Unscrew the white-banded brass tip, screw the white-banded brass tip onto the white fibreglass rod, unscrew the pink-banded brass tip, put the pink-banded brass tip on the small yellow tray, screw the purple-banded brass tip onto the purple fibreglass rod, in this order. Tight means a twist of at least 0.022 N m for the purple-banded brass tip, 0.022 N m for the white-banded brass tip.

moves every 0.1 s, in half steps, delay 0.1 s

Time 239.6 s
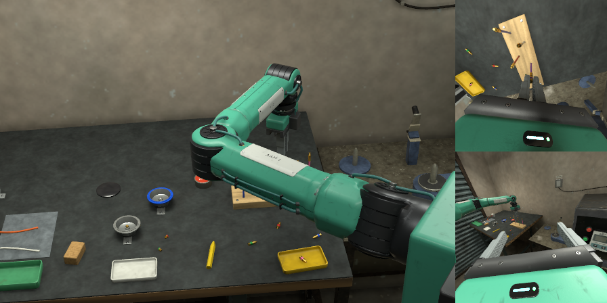C535 R687723548435508576576497565110e724800463 L526787659500600499551500586007e485726575

L501498497500622500500
L501498497502622499500
L501498497502622499500
L501498497500622500500e500494504
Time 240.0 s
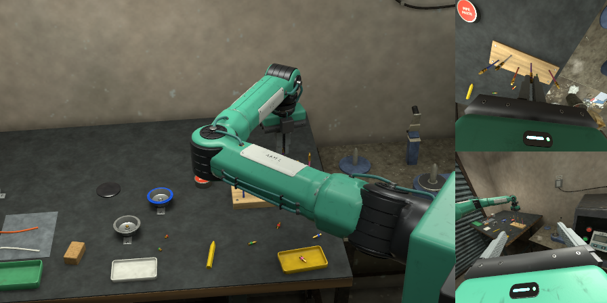C535 R687723548435507576576497565110e724800463 L526787659500600500599500515007e485726575

L501498497500622500500
L501498497500622500500
L501498497500622500500
L501498497500622500500
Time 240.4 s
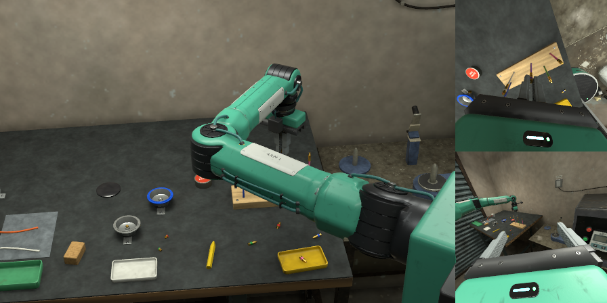C535 R687723548435508576576497565110e724800463 L526787659500600500574500433007e485725575

L501498497500622500500
L501498497500622500500
L501498497500622500500
L501498497500622500500
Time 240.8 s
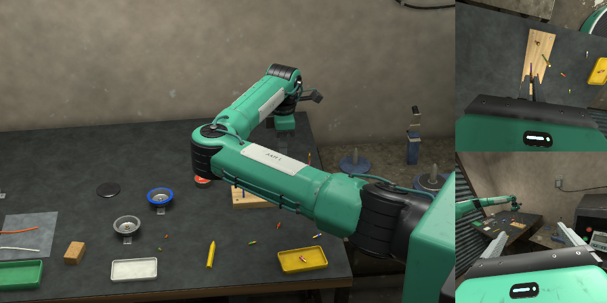C535 R687723548435508576576497565110e724800463 L526787659500600500485500401007e485726575

L501498497500622500500
L501498497500622500500
L501498497500622500500
L501498497500622500500
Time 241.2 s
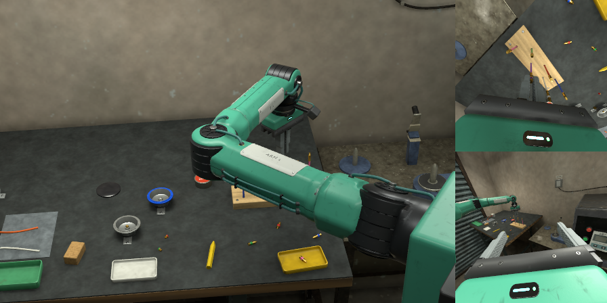C535 R687723548435507576576497565110e724800463 L526788659500600500420500440007e485726575

L501498497500622500500
L501498497500614500500
L501498497500572500500
L501498497500528500500
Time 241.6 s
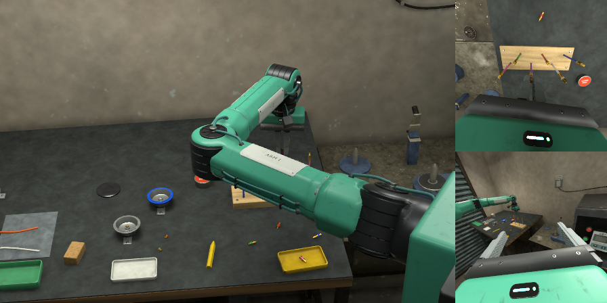C535 R687723548435508576576497565110e724800463 L526788659500600500402500518007e485726575

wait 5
L501500497
hold
hold
L501500497500452500510
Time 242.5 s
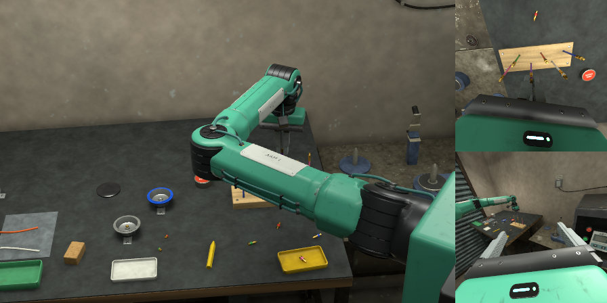C535 R687723548435507576576497565110e724800463 L526788659500600500403500523007e485726575

L501500497500402500509
L501498497500378500500
L501496497500378500500
L501496497500378500500e500494504
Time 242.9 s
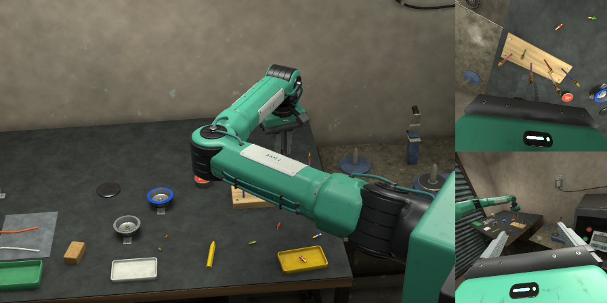C535 R687723548435508576576497565110e724800463 L526788659500600499410500457016e485726575

L501496497500378500500
L499494498502378499500
L500498496500378500500
L501498497500378500500
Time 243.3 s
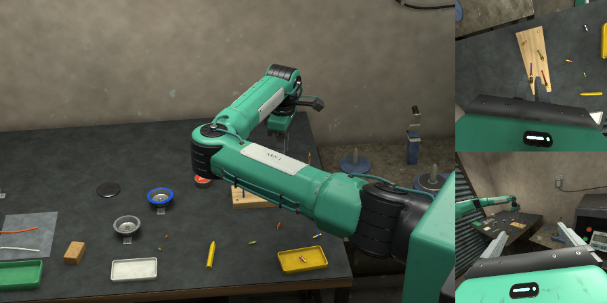C535 R687723548435508576576497565110e724800463 L526788659500600500475500403016e485725575

L501498497500378500500
L501498497500378500500
L501496497500378500500
L501496497501378502500
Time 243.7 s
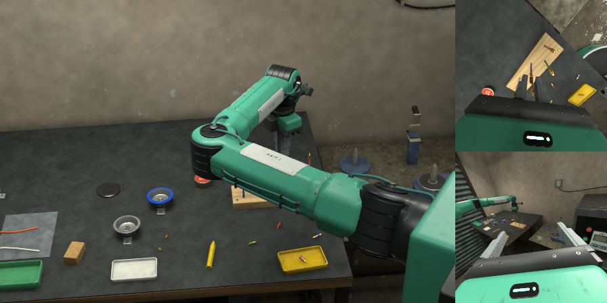C535 R687723548435508576576497565110e724800463 L526788659501600499559499419016e485726575

L501498497501380502500
L501498497500380500500
L501496497500378500500
L501496497500378500500
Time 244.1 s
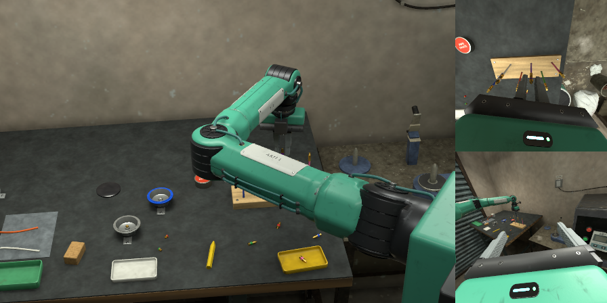C535 R687723548435508576576497565110e724800463 L526788659500600499600500494016e485726575

L501498497500378500500
L501498497501378502500
L501496497501378502500
L501496497500378500500
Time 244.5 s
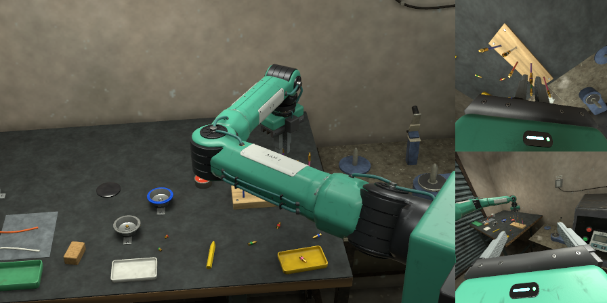C535 R687723548435508576576497565110e724800463 L526788659500600499568500573016e485726575

L501496497502378499500
L501498497500378500500
L501498497500378500500e500496504
L501498497500378500500
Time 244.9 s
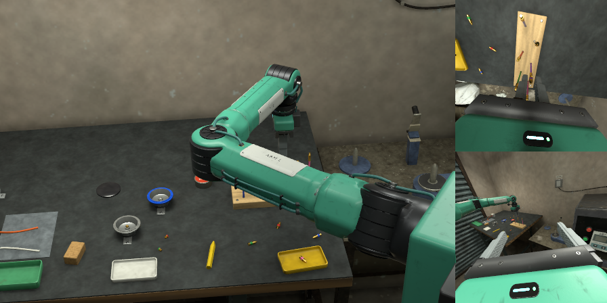C535 R687723548435508576576497565110e724800463 L526788659500600499487501599016e485726575

L501494497500386500484
L500498496500428500500
L501498497500472500500
hold
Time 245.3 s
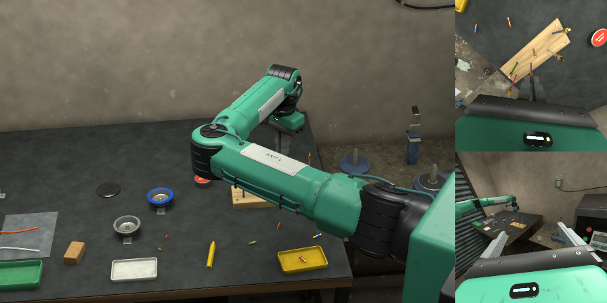C535 R687723548435507576576497565110e724800463 L526788659500600500430500571007e485726575

L501498497500508500500
L501498497500550500500
L501498497500594500500
L501498497500616500500
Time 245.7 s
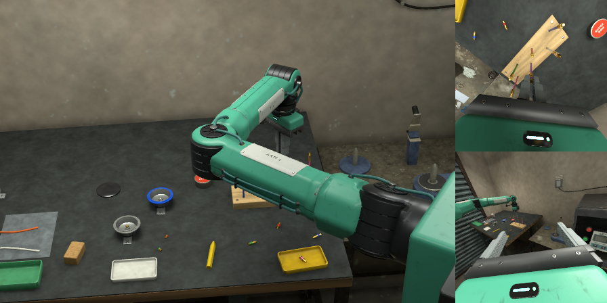C535 R687723548435508576576497565110e724800463 L526788659500600500448500585007e485726575

L501498497500620500500
L501498497500622500500
L499498498500622500500
L499498498500622500500
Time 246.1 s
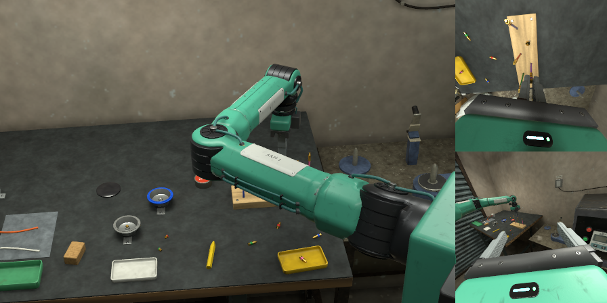C535 R687723548435508576576497565110e724800463 L526788659500600499532501595007e485726575

L499498498500622500500
L499498498502622499500
L501498497502622499500
L501498497503622501500
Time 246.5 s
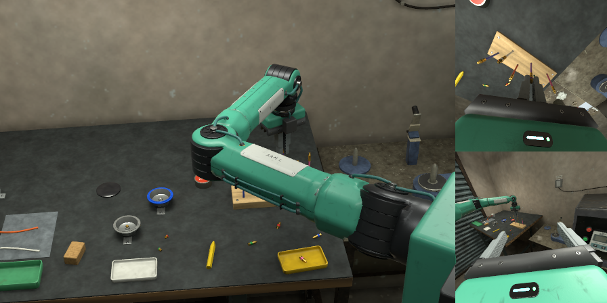C535 R687723548435507576576497565110e724800463 L526788659501600499593500536007e485726575

L501498497501622502500
L501498497500622500500
L501498497500622500500e501494506
L501498497500622500500
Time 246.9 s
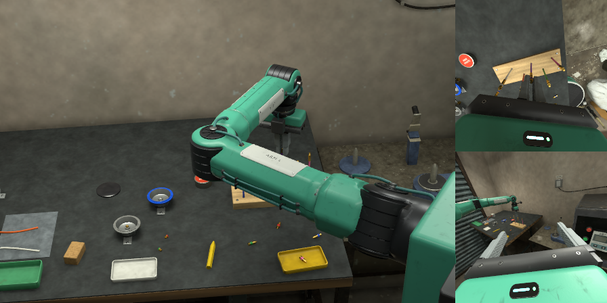C535 R687723548435508576576497565110e724800463 L526788659500600500587500451007e485726575

L501498497500622500500
L501498497500622500500
L501498497500622500500
L501498497500622500500
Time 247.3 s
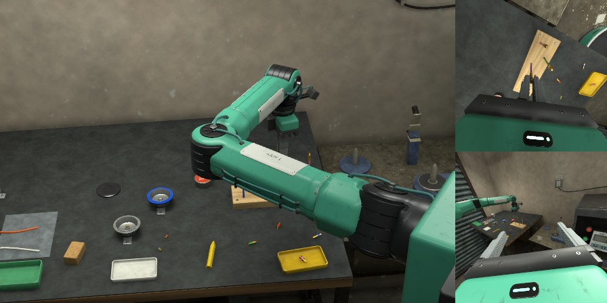C535 R687723548435508576576497565110e724800463 L526788659500600500507500400007e485725575

L501498497500622500500
L501498497500622500500
L501498497500622500500
L501498497500622500500
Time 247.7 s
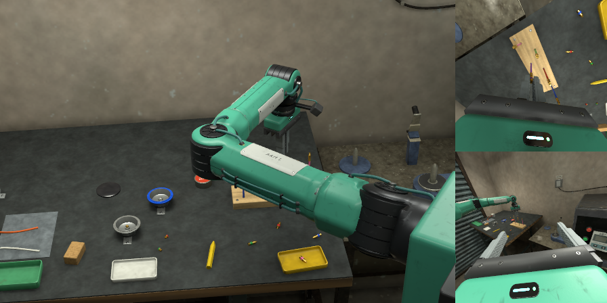C535 R687723548435508576576497565110e724800463 L526788659500600500435500424007e485726575

L501498497500622500500
L501498497500622500500
L501498497500614500500
L501498497500572500500
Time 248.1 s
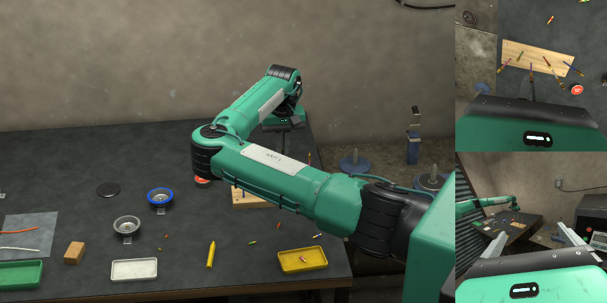C535 R687723548435507576576497565110e724800463 L526788659500600500400500501007e485726575

L501498497500528500500
hold
hold
L501498497500452500510
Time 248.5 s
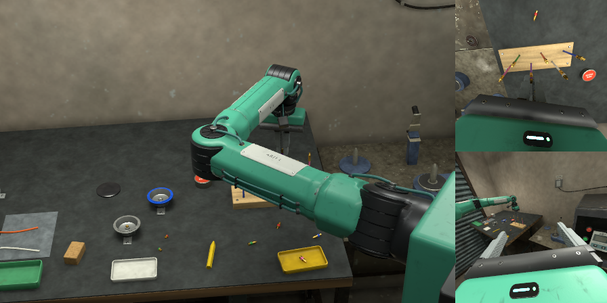C535 R687723548435508576576497565110e724800463 L526788659500600500403500523007e485726575

L501498497500402500509
L501498497500380500500
L501496497500378500500
L501496497500378500500
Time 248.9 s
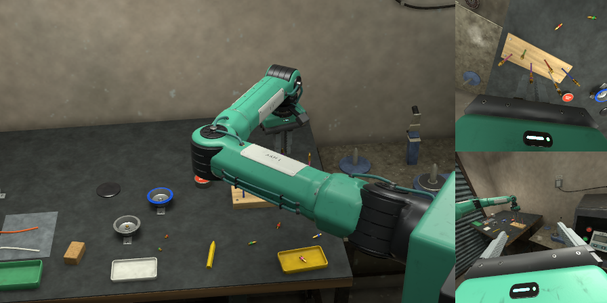C535 R687723548435508576576497565110e724800463 L526788659500600499409500458016e485726575

L501496497501378502500
L501498497501378502500
L501498497502378499500e499496503
L500498496502378499500
